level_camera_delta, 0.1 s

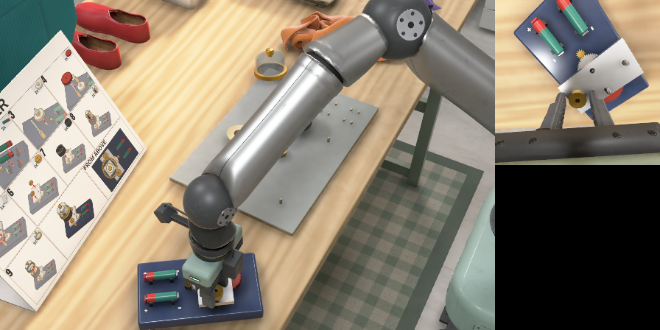R -51 956 626, 0 100 0, 45 0 89, 34. Base. Camera 1027, 0 73 69, 100 0 0

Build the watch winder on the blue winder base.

R500500500499493500500
